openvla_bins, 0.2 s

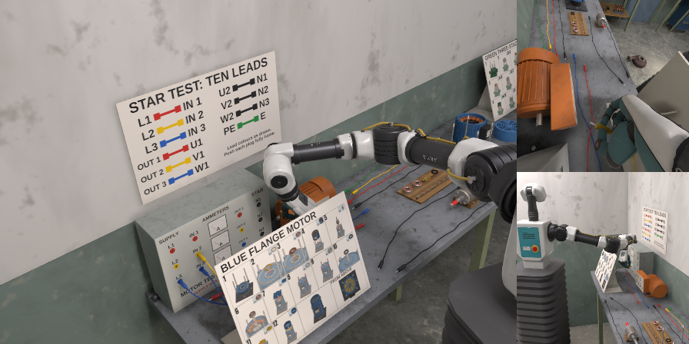R 104 144 1365, -25 67 70, 97 22 13, 0, tips 18 36 106, 20 56 108, 7 46 62, -10 43 55, -22 42 50. Base. Camera 1004, -9 -85 -52

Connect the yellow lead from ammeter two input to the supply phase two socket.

121 124 124 127 120 129 0 128 128 128 128 128 128 128 128 128 128 128 128 128 128 128 128 128 128
